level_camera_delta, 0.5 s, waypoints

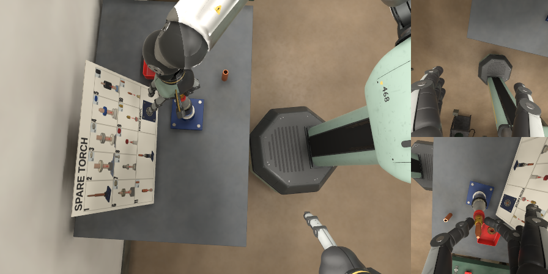R -73 629 208, 1 100 0, -96 1 -27, 17, tips 0 -19 146, 23 88 140, 0 16 146, -23 78 145. L 233 535 -179, 0 100 0, -9 0 100, 126, tips 0 76 145, 23 -74 147, 0 -74 147, -23 -74 147. Base. Camera 880, 0 99 14, 100 0 0

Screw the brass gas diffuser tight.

R501500499499373499503t500499500i500511491m500501500r500516491 L500500500500500500500 B500500500
